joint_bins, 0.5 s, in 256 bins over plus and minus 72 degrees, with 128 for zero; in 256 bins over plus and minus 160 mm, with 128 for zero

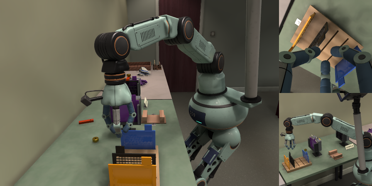R joints -27 48 45 -3 77 136, 582 302 946, 1 4 -100, -34 -94 -4, 22, tips 0 -19 146, 16 10 147, -16 9 146. Torso joints 217. Base. Camera 693 779 1222, -34 -89 -31, -93 37 -4

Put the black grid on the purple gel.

128 135 128 127 121 138 39 128 128 128 128 128 128 128 128 128 128 128 128 128
